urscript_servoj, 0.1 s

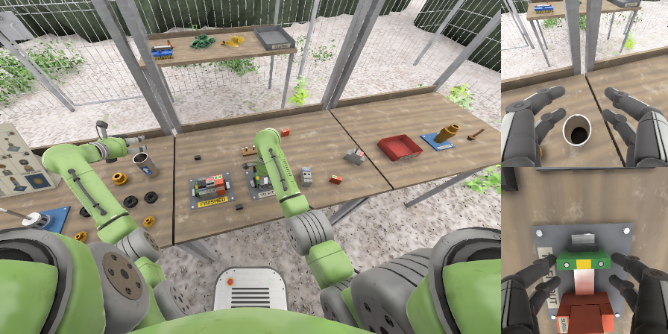R joints -18 -4 67 42 48 -130 51, 521 -50 36, 1 3 -100, 97 24 1, 76, tips 18 -46 147, 18 45 147, -18 44 147, -18 -44 146. L joints 43 -13 75 56 66 -92 74, 587 467 213, 82 -6 -57, -8 -100 -1, 54, tips 18 35 147, 18 -35 146, -18 -35 146, -18 35 147. Torso joints 716. Base. Head 0 54. Camera 106 2 713, 58 0 -81, 0 -100 0
servoj([-0.3063, -0.0727, 1.1620, 0.7301, 0.8437, -2.2613, 0.8865]) # right
rq_move(102) # right
set_thumb([0.018, -0.046, 0.147]) # right
set_index([0.018, 0.045, 0.147]) # right
set_middle([-0.018, 0.044, 0.147]) # right
set_ring([-0.018, -0.044, 0.146]) # right
servoj([0.7592, -0.2303, 1.3007, 0.9823, 1.1532, -1.6088, 1.2960]) # left
rq_move(145) # left
set_thumb([0.018, 0.035, 0.147]) # left
set_index([0.018, -0.035, 0.146]) # left
set_middle([-0.018, -0.035, 0.146]) # left
set_ring([-0.018, 0.035, 0.147]) # left
set_torso([0.716])
set_base([0.000, 0.000, 0.0000])
set_head([-0.0006, 0.9496])

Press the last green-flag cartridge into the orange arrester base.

servoj([-0.3054, -0.0699, 1.1814, 0.7200, 0.8571, -2.2817, 0.8992]) # right
rq_move(106) # right
set_middle([-0.018, 0.044, 0.146]) # right
rq_move(146) # left
set_thumb([0.018, 0.036, 0.147]) # left
set_ring([-0.018, 0.036, 0.147]) # left
set_base([0.000, 0.000, 0.0003])
